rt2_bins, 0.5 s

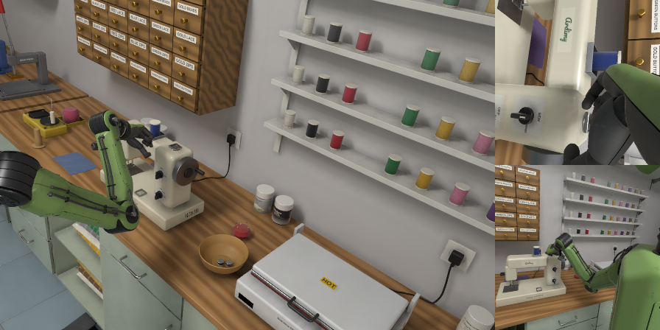R 511 -418 306, 4 -74 -68, 100 5 0, 32, tips 16 14 108, 16 80 109, 6 43 74, -10 40 66. Camera -728 -587 984, 86 -12 -49, -6 -99 13

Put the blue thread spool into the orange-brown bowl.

0 204 150 173 128 124 169 169 128 128 128 128 128 128 128 128 128 128 128 128
